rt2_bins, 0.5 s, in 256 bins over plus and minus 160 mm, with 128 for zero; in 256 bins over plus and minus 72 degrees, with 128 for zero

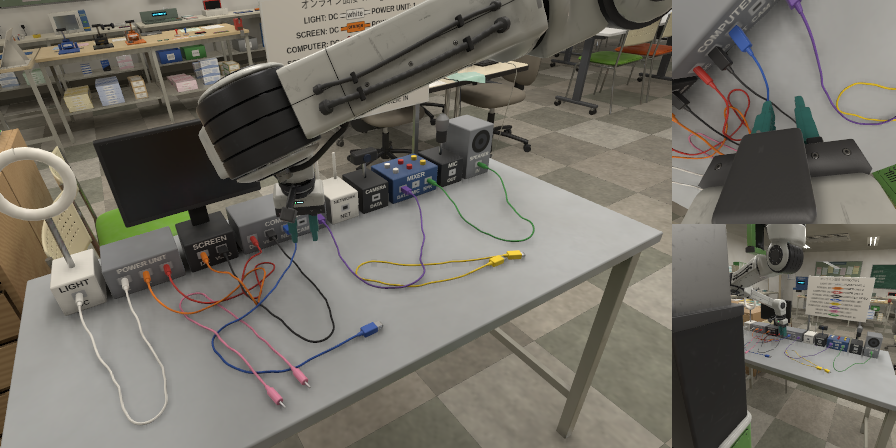R 740 192 888, 18 -8 -98, -43 -90 0, 31. Base. Camera 38 461 1371, 76 -37 -53, -48 -88 -7

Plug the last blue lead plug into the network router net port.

0 36 129 123 129 128 72 171 128 128 128
